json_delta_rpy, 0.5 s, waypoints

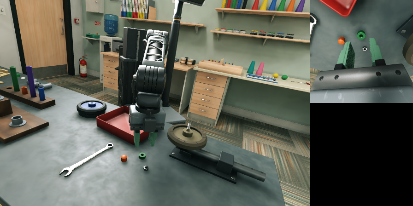R 513 -233 65, 0 -1 -100, 19 98 -1, 35. Base. Camera 905 -418 366, -82 43 -38, 42 90 11

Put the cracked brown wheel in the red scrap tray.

{"arm": {"position": {"x": 11.7, "y": 63.2, "z": 79.1}, "grip": 0.49}}
